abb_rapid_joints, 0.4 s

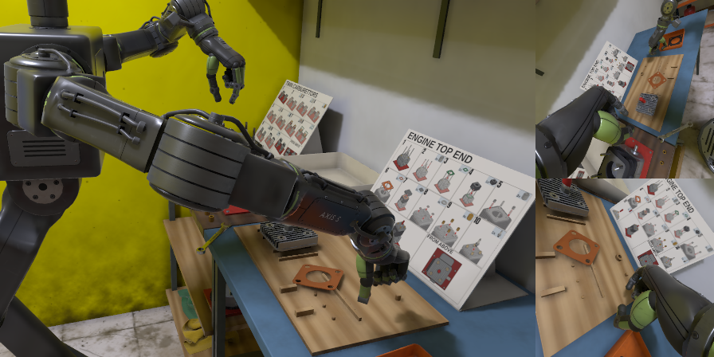R joints 84 56 -110 79 113 -29 -38, 560 -305 83, 6 -2 -100, 71 70 2, 19, tips 17 23 106, 17 71 108, 6 43 74, -10 40 66, -21 39 60. L joints 97 58 -67 135 87 -81 45, 363 133 354, 0 0 -100, -82 57 0, 10, tips 15 -29 124, 16 -65 125, 7 -44 74, -10 -41 66, -22 -39 60. Torso joints 471. Base. Camera 183 -934 559, 25 90 -35, 97 -25 4
T_ROB_R: MoveAbsJ [84.0,55.9,-110.1,79.1,113.0,-29.2,-37.6], vmax, fine, tool0;
T_ROB_R: g_MoveTo 18.5;
T_ROB_R: Set_thumb [17.0,23.5,106.4];
T_ROB_R: Set_index [16.7,70.6,108.2];
T_ROB_R: Set_middle [6.1,43.4,74.3];
T_ROB_R: Set_ring [-10.1,40.4,66.1];
T_ROB_R: Set_little [-21.4,39.3,59.6];
T_ROB_L: MoveAbsJ [96.6,57.5,-67.4,134.9,86.6,-80.7,45.0], vmax, fine, tool0;
T_ROB_L: g_MoveTo 10.2;
T_ROB_L: Set_thumb [15.2,-29.1,124.0];
T_ROB_L: Set_index [15.6,-64.7,125.4];
T_ROB_L: Set_middle [6.6,-43.8,74.2];
T_ROB_L: Set_ring [-10.0,-40.7,65.9];
T_ROB_L: Set_little [-21.6,-38.7,59.5];
Set_torso [470.8];
Set_base [0.0,0.0,0.0];

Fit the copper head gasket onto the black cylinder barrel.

T_ROB_R: MoveAbsJ [84.8,46.6,-110.4,82.3,111.3,-30.8,-37.9], vmax, fine, tool0;
T_ROB_R: g_MoveTo 18.4;
T_ROB_R: Set_thumb [17.0,23.0,106.8];
T_ROB_R: Set_index [16.7,70.8,108.2];
T_ROB_R: Set_middle [6.1,43.5,74.0];
T_ROB_R: Set_ring [-10.1,40.4,66.2];
T_ROB_R: Set_little [-20.6,39.2,59.3];
T_ROB_L: MoveAbsJ [96.7,57.5,-67.4,134.9,86.7,-80.8,45.0], vmax, fine, tool0;
T_ROB_L: g_MoveTo 10.0;
T_ROB_L: Set_thumb [15.4,-29.0,124.0];
T_ROB_L: Set_index [15.4,-64.6,125.3];
T_ROB_L: Set_middle [5.7,-43.0,74.0];
T_ROB_L: Set_little [-21.3,-38.6,59.6];
Set_torso [469.9];
Set_base [0.0,0.1,0.0];
